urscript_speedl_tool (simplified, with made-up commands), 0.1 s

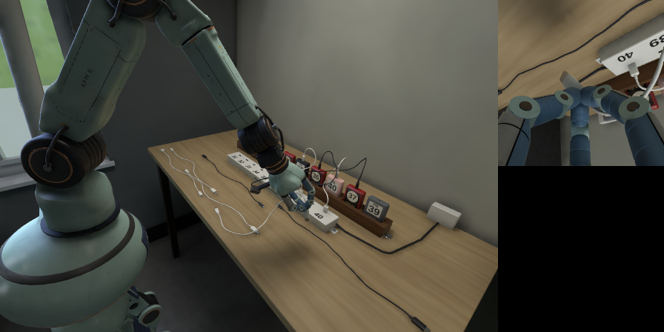R 165 408 532, 55 83 7, 45 -36 82, 0, tips 0 -8 146, 7 3 146, -8 3 146. Base. Camera 556, 2 48 88, 100 -3 0

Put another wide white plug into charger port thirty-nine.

speedl(in_tool([0.052, 0.138, 0.033, -0.28, 0.20, 0.60]), a=5)
rq_move(255)
set_thumb([0.000, 0.000, 0.000])
set_index([0.000, 0.000, 0.000])
set_middle([0.000, 0.000, 0.000])
set_base([0.000, 0.000, 0.00])
